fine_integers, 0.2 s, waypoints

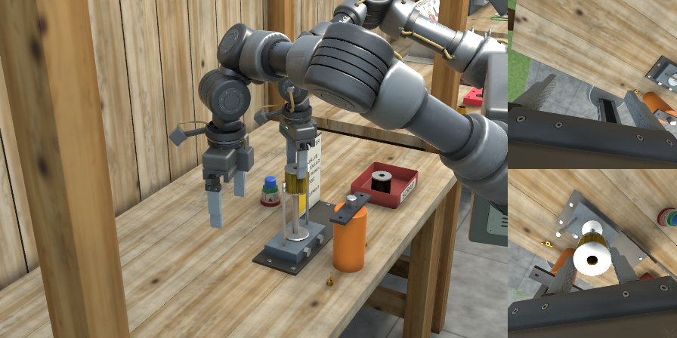R 530 -68 223, 0 0 -100, 59 -81 0, 55. L 548 333 331, 0 0 -100, 0 -100 0, 110. Base. Camera 165 1317 905, 29 -85 -43, -95 -31 -2
52973,-6846,22282,29842,9792,30,5483,54848,33266,33071,31414,-7,2,11000,0,0,0

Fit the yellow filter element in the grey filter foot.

52991,-6836,19765,29842,9794,58,4876,54871,33298,33054,31414,-6,2,11000,10,0,1
